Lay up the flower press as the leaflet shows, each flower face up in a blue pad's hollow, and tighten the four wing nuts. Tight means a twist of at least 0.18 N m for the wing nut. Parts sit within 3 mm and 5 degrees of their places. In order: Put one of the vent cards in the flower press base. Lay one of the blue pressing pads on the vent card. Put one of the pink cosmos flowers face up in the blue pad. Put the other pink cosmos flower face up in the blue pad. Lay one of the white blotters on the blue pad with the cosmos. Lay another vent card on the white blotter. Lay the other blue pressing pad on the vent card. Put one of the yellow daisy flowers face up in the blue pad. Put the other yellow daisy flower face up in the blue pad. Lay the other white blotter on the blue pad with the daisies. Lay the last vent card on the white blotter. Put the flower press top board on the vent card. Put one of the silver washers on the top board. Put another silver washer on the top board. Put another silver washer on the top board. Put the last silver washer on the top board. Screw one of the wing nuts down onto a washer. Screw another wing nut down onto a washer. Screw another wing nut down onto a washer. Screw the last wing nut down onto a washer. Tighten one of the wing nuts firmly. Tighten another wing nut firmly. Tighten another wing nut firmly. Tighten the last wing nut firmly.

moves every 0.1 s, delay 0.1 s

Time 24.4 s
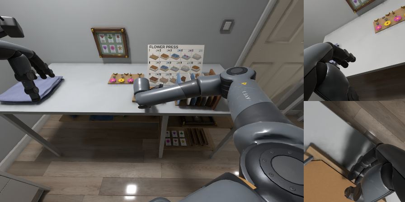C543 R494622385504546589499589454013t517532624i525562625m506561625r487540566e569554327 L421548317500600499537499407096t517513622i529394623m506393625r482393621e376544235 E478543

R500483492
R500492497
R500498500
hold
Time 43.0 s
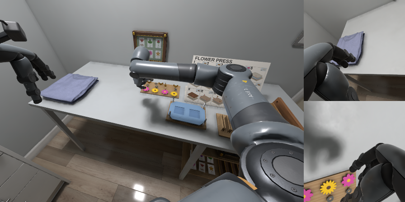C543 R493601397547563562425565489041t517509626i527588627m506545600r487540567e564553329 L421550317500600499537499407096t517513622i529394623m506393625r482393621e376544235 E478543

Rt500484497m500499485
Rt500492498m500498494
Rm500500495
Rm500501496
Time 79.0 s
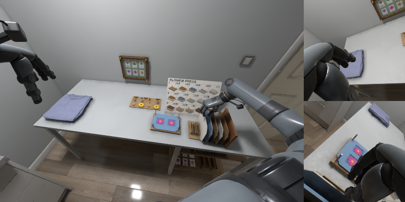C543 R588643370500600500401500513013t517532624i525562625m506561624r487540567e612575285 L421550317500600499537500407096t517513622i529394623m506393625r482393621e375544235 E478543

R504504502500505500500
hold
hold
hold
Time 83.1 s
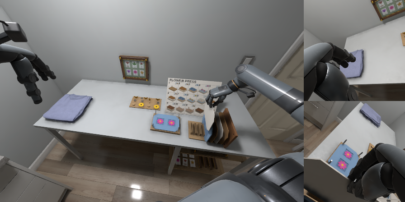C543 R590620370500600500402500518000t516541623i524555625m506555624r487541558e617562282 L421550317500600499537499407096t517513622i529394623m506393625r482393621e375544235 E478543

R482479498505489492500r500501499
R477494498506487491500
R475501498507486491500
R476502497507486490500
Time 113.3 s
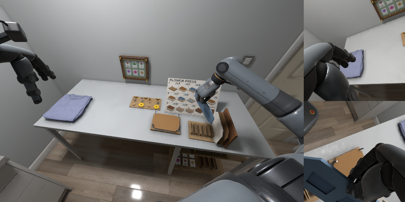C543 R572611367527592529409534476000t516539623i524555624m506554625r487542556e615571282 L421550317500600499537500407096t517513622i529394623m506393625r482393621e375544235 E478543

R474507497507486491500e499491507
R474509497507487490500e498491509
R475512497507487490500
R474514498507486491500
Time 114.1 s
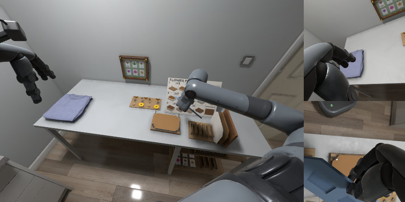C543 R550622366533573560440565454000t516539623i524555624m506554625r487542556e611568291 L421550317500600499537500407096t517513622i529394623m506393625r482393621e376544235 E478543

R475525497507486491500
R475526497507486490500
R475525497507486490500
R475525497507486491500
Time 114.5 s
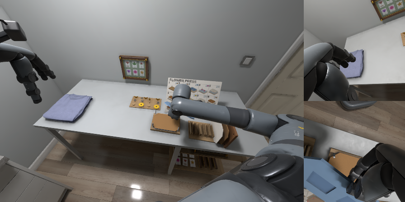C543 R538633365529561573461578451000t516539623i524555624m506554625r487542556e605576296 L421550317499600499537500407096t517513622i529394623m506393625r482393621e376544235 E478543

R475526497507486491500
R475527497507486490500
R478530497506488491500
R484537498504490493500
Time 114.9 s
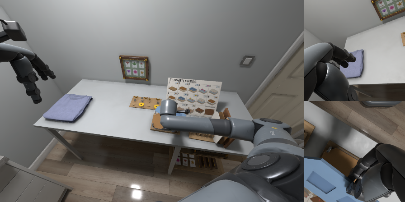C543 R527644365521549584484587453000t516539623i524555624m506554625r487542556e598586300 L421550317500600499537500407096t517513622i529394623m506393625r482393621e376544235 E478543

R490537499503493496500
R496532499
R500521499
R500509499
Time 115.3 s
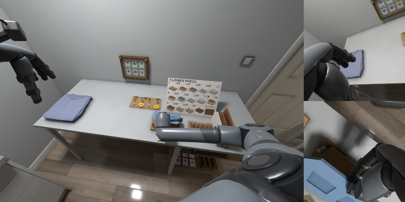C543 R523659364517545588492589456000t516539623i524555624m506554625r487542556e592593300 L421550317500600499537500407096t517513622i529394623m506393625r482393621e376544235 E478543

hold
hold
hold
R503504508500499499500
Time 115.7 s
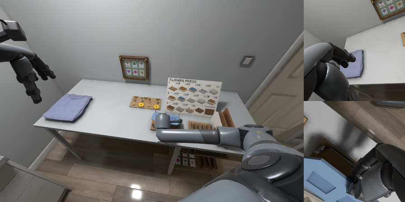C543 R523660364516545588492589456000t516539623i524555624m506554625r487542556e591594300 L421550317500600499537500407096t517513622i529394623m506393625r482393621e376544235 E478543

R505508515500498498500
R504510515499498498500
R503511511
R501511506500499499500
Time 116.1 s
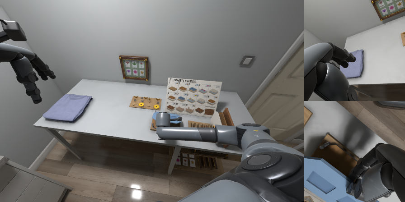C543 R525664370516546588495589455000t516539623i524555624m506554625r487542556e589594301 L421550317500600499537500407096t517513622i529394623m506393625r482393621e375544235 E478543

R501511502
R501507501
hold
hold
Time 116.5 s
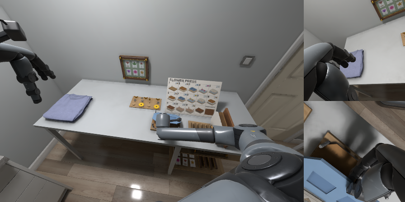C543 R525667371516545588496589455000t516539623i524555624m506554625r487542556e588596302 L421550317500600499537500407096t517513622i529394623m506393625r482393621e376544235 E478543

hold
Rt502514495i499493497m500493496
Rt501500500i500499500m500499500
Rt500499500i500501500m500501500
Rt500499500i500502500m500502500
Rt500499500i500502500m500502500
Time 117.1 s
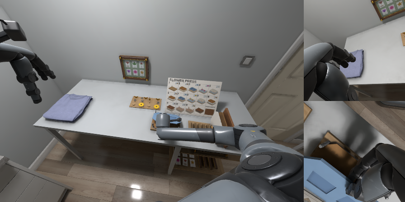C543 R525667371516545588496589455003t517536624i524556625m506555625r487542556e588596302 L421550317500600499537500407096t517513622i529394623m506393625r482393621e376544235 E478543

Rt500498500i500503500m500503500
Rt500495500i500504500m500505500r500499504
Rt500496500r500499505
Rr500499505
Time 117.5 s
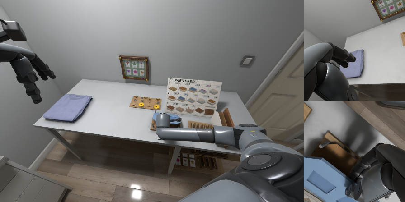C543 R525667371516545588496589455009t517534624i525560625m506559625r487542557e588596302 L421550317500600499537500407096t517513622i529394623m506393625r482393621e376544235 E478543

Rr500499506
R500504498r500499505
R499510496r500500504
R499515495r500500502
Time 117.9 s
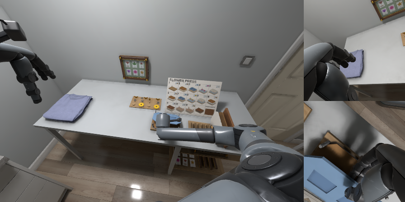C543 R525668371516545588496589455013t516532624i525562625m506562625r487540565e588596301 L421550317500600499537500407096t517513622i529394623m506393625r482393621e376544235 E478543

R499516496
R500515497
R499512497
R499509495
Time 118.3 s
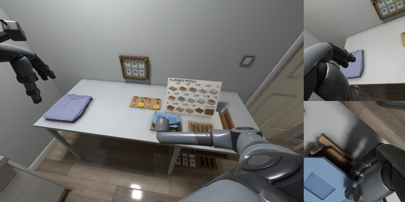C543 R525675369516545588496589455014t516532624i525562625m506562625r487540566e586599300 L421550317500600499537500407096t517513622i529394623m506393625r482393621e376544235 E478543

R499505492
R499502491
R499501490
R498495489
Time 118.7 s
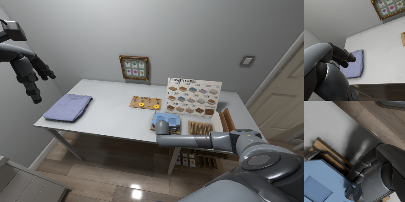C543 R524677366516545588496589455014t516532624i525562625m506562625r487540566e586600299 L421550317500600499537499407096t517513622i529394623m506393625r482393621e376544235 E478543

R497486488
R498480488
R499479489
R499484492
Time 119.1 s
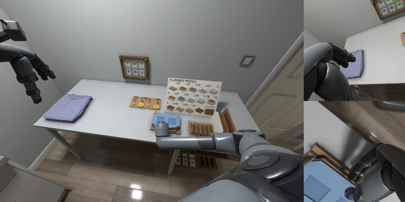C543 R523672361515545588496589455014t516532624i525562625m506562625r487540566e589599298 L421550317500600499537499407096t517513622i529394623m506393625r482393621e376544235 E478543

R499493497
hold
hold
hold
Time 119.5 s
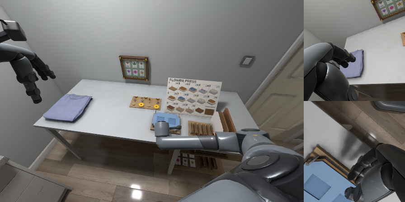C543 R523668359516545588496589455014t516532624i525562625m506562625r487540566e590597298 L421550317500600499537500407096t517513622i529394623m506393625r482393621e376544235 E478543

R502499496500503502500
R504499492500506504500
R507500488501510506500
R509501485501513508500
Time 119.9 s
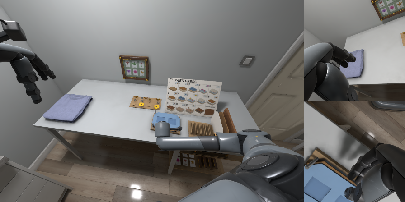C543 R524668357518546587491589455014t516532624i525562625m506562625r487540566e591598297 L421550317500600499537499407096t517513622i529394623m506393625r482393621e376544235 E478543

R510501484501514509500
R510501484501515509500
R510500484501515509500e510504481
R510500483501514509500
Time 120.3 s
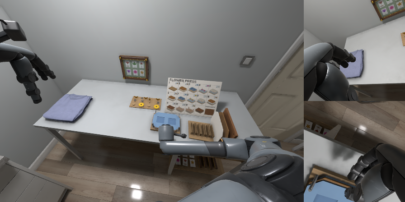C543 R528669351530548582470587460014t516532624i525562625m506562625r487540566e595599290 L421550317500600499537499407096t517513622i529394623m506393625r482393621e376544235 E478543

R510501483501514509500
R509501483501515509500
R510500484501515509500
R510500484501514509500
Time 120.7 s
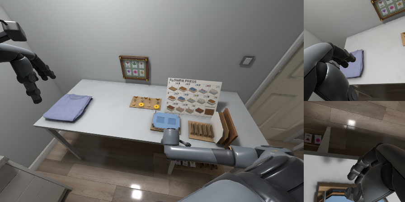C543 R533669343541552575451582470014t516532624i525562625m506562625r487540566e600600282 L421550317500600499537499407096t517513622i529394623m506393625r482393621e376544235 E478543

R510500483501514508500
R510500484501515508500
R510500484501515509500
R510501484501514508500
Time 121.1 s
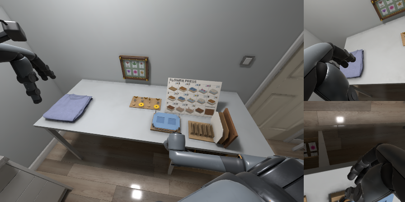C543 R538669335549557565435574484014t516532624i525562625m506562625r487540566e604599274 L421550317500600499537499407096t517513622i529394623m506393625r482393621e376544235 E478543

R508500488501510507500
R506500492500507505500
R503500495500504502500
hold
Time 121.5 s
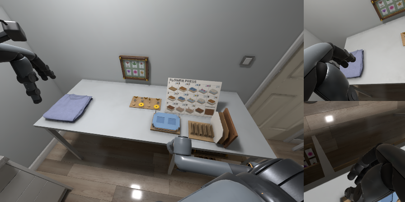C543 R541669330553563557425567496014t516532624i525562625m506562625r487540566e607598266 L421550317500600499537500407096t517513622i529394623m506393625r482393621e375544235 E478543

hold
hold
B503500505
B514500518
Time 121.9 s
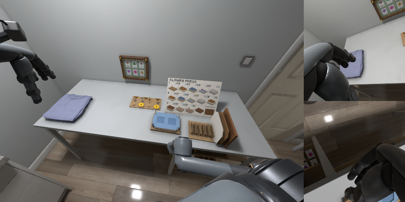C543 R542669329554563557425566497014t516532624i525562625m506562625r487540566e608598266 L421550317500600499537500407096t517513622i529394623m506393625r482393621e376544235 E478543

R499501501 B528501538
R497502504 L496502505 B539502557
L493504507 B544503566
B544503563
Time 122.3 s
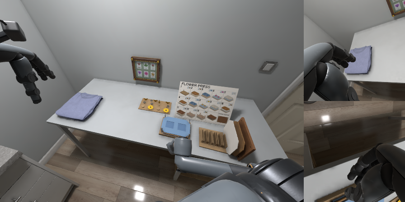C543 R541670330553563557425566497014t517532624i525562625m506562625r487540566e608598261 L420549317499600500537500407096t517513622i529394623m506393625r482393621e376544236 E478543

R498499499 B537503553
R501498496 B525502536
B510501516
R505498495 L506497495
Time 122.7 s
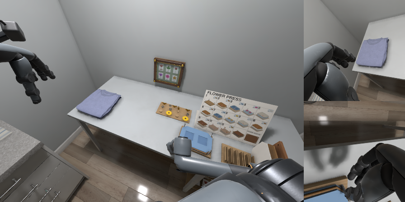C543 R542670329554563556426567497014t517532624i525562625m506562625r487540566e609598263 L421550317500600499537499407096t517513622i529394623m506393625r482393621e377544233 E478543

L506497496
hold
hold
hold
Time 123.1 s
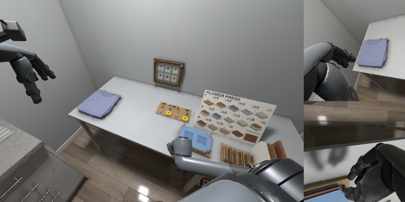C543 R541669329554563557425566497014t517532624i525562625m506562625r487540566e607598266 L421549317499600500537500407096t517513622i529394623m506393625r482393621e375544235 E478543

L498501501
hold
R501500499
hold
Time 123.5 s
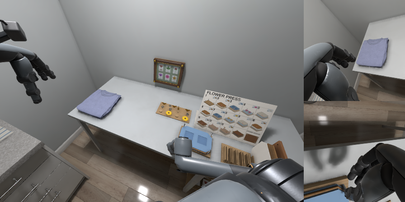C543 R542669329554563557425567497014t517532624i525562625m506562625r487540566e608598266 L421550317500600499537499407096t517513622i529394623m506393625r482393621e376544235 E478543

Rm500500499
Rt500495501i501506502m500497497
Rt500482502i502521503m500486485
Rt500467501i503532501m500483469
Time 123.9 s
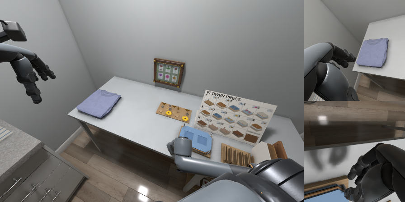C543 R542670329554563557425567497017t517529624i525565626m506560623r487540566e608598265 L421550317500600499537499407096t517513622i529394623m506393625r482393621e376544235 E478543

R501499499t500462497i503534497m500488460
Rt500472496i502524496m500496470
Rm500499485
Rm500499494
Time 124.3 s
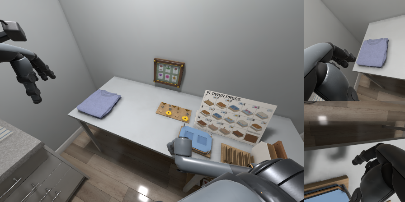C543 R542669329554563557425566497067t516490623i529603624m506544581r487540566e607598266 L421550317500600499537500407096t517513622i529394623m506393625r482393621e375544235 E478543

Rm500500495
R500500501t501502501i500498501
R500500507500503502500t500507501i499492501
R499500515499506505500t500511501i499489501
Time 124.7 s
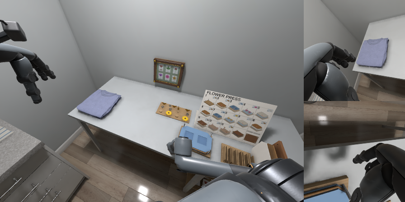C543 R542669330554563556425566498069t517489622i529604624m506544575r487540566e608598266 L421550317500600499537500407096t517513622i529394623m506393625r482393621e376544235 E478543

R498500523498510508500t500513501i499488500
R498499530498513511500i499489500
R497499534498514512500i499495500
R498500535498514511500i500496500
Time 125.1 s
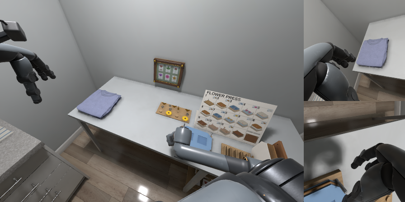C543 R541670340553571546418556509047t517503626i527589625m506544575r487540566e605600268 L421550317500600499537500407096t517513622i529394623m506393625r482393621e376544235 E478543

R498500535498514511500t500502498
R498499535499514512500t500498500i500494500
R498499537499514512500t500508501i499488500m500500497r500500498
R498499538498514511500t499500500i500499500m500499500r500500501
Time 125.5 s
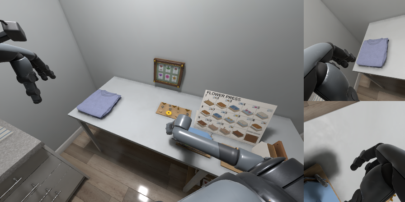C543 R540670356548581532413541526044t517503624i527584625m506544575r487540566e600604274 L421550317500600499537500407096t517513622i529394623m506393625r482393621e376544235 E478543

R498499539498514511500t500507500i500497500m500500499r500500499
R498500539498514512500t500499499i501507500m500500502r500500501
R499500539499514512500
R499500539499514511500
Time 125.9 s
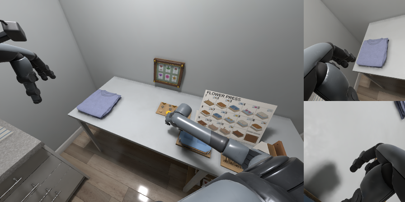C543 R539670373539590519414527544039t517508624i527583625m506544574r487540566e593607282 L421550317500600499537500407096t517513622i529394623m506393625r482393621e376544235 E478543

R499500538498514511500
R499499537499514511500
R499500536499514511500
R499500535499514512500
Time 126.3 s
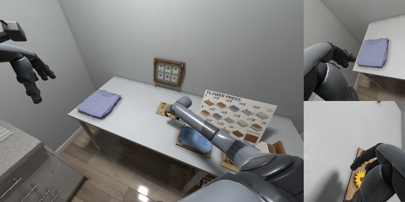C543 R538670389526596509422515561042t517506624i527586625m506544575r487540566e584608291 L421550317500600499537500407096t517513622i529394623m506393625r482393621e376544235 E478543

R499500534499515512500
R499500533498514511500
R499500532498514511500
R500502530499513510500
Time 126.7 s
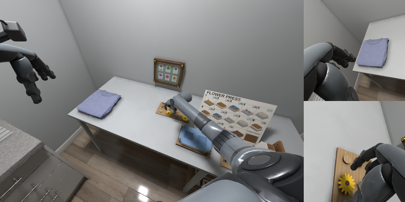C543 R536671404510600502436505577042t517506624i527586625m506544575r487540566e574606301 L421550317500600499537500407096t517513622i529394623m506393625r482393621e375544235 E478543

R500510521500509507500
R500516511500505504500
R500513504
R500504501501501500500
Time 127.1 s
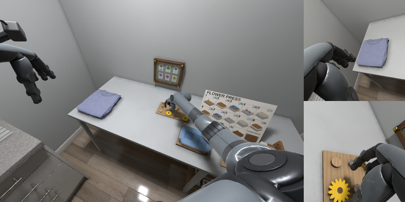C543 R536676412500600499445500584042t517506624i527586625m506544575r487540567e564602308 L421550317500600499537500407096t517513622i529394623m506393625r482393621e376544235 E478543

hold
hold
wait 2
R501500500
R501500501
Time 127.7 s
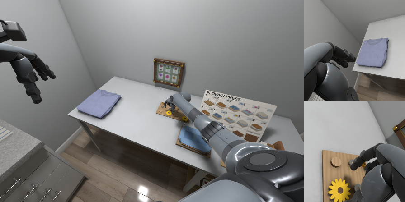C543 R536676412500600500446500584042t517506624i527586625m506544575r487540567e563603309 L421550317500600499537500407096t517513622i529394623m506393625r482393621e376544235 E478543

hold
R500500500
hold
hold
R500510500
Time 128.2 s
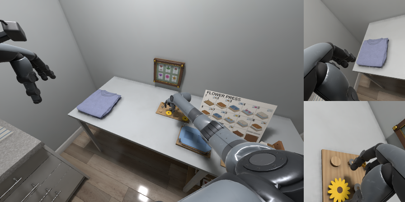C543 R536676412500600500446500584042t517506624i527586625m506544575r487540567e563602309 L421550317500600499537500407096t517513622i529394623m506393625r482393621e376544235 E478543

R500519500501500501500
R500520500
R500517500501500501500
R500515500
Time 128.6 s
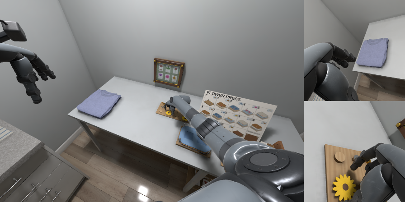C543 R536683412499600501446498584042t517506624i527586625m506544575r487540567e559601311 L421550317500600499537500407096t517513622i529394623m506393625r482393621e376544235 E478543

R501512500501500500500
R500506500
hold
hold
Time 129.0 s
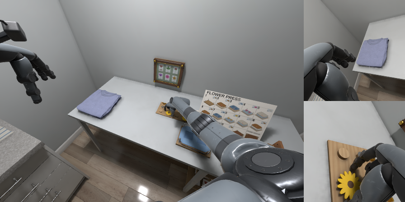C543 R536687413499600502446497584042t517506623i527586625m506544575r487540567e553598314 L421550317500600499537500407096t517513622i529394623m506393625r482393621e376544235 E478543

Rt500503500i500498500
Rt500506500i500495500
hold
Rt500505500i500495500
R500501500i499495500
Rt500503500i499495500
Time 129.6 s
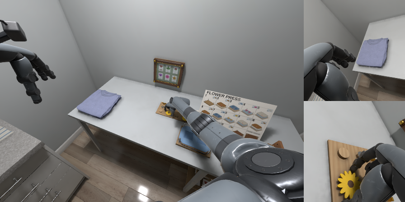C543 R536687413499600502446498584037t517509623i527581625m506544575r487540567e553598315 L421550317500600499537500407096t517513622i529394623m506393625r482393621e376544235 E478543

Rt500504500i499495500
Ri499495500
Rt501502500i500497499m500500499
Rt501503500i500497499m500500497r500500498
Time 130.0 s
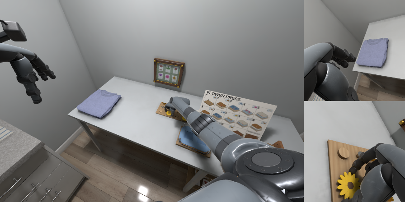C543 R536687413499600502446498584034t516510623i526576625m506544575r487540567e553598314 L421550317500600499537500407096t517513622i529394623m506393625r482393621e376544235 E478543

Rt501505500i500496499r500500497
Rm500500497
Rt500505500m500500497r500500497
hold
hold
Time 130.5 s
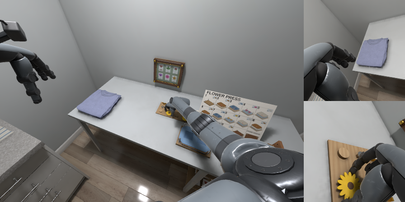C543 R536687413499600502446498584034t517510623i526575625m506544571r487540563e553598314 L421550317500600499537500407096t517513622i529394623m506393625r482393621e376544235 E478543

R500494499
R500486498
R501481493
R500481485500499500500
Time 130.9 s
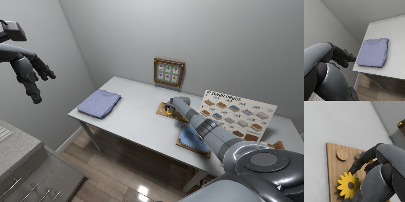C543 R536683412499600502446497584033t516510623i526575625m506544570r487540562e558601310 L421550317500600499537499407096t517513622i529394623m506393625r482393621e376544234 E478543

R500485470500498500500
R499487458500498500500
R503489453499498500500
R507489453499498500500
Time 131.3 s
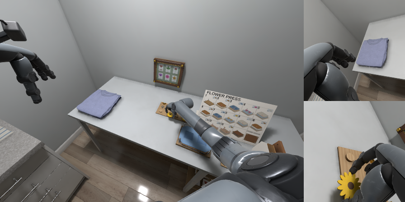C543 R536677397499600502444498583033t516510623i526575625m506544570r487540562e573610296 L421550317500600499537499407096t517513622i529394623m506393625r482393621e376544235 E478543

R513489454499497500500
R517490455499497500500
R522490457499498500500
R526490459499498500500
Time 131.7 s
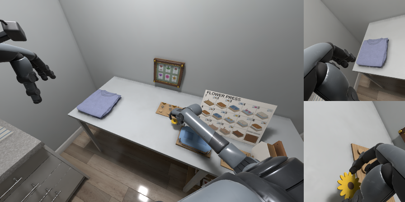C543 R543672377500600502441498581033t516510623i526575625m506544570r487540562e587613277 L421550317500600499537499407096t517513622i529394623m506393625r482393621e376544235 E478543

R530489463499497500500
R534491467498497500500
R536496470498497500500
R534501475
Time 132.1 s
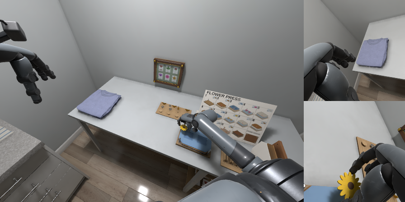C543 R556667362500600501438499579033t516510623i526575625m506544570r487540562e599608262 L421550317500600499537499407096t517513622i529394623m506393625r482393621e376544235 E478543

R522510485499499500500
R509517494e498503495
R502513498
R500505500
